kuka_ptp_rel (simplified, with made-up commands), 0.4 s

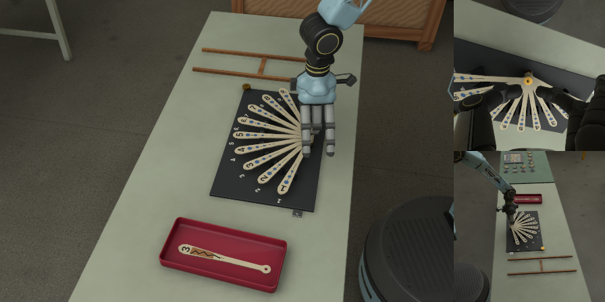R joints 26 25 24 125 -17 34 -76, 574 -46 90, -1 1 -100, 7 100 1, 23, tips 0 -25 158, 30 124 157, 0 22 160, -30 124 157. Torso joints 507. Camera 855 937 1008, -3 -70 -71, -100 8 -4

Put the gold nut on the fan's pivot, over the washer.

GRIP(34.6)
SET_thumb({thumb_x 0.0, thumb_y -8.6, thumb_z 8.6})
SET_middle({middle_x 0.0, middle_y 10.5, middle_z 8.1})
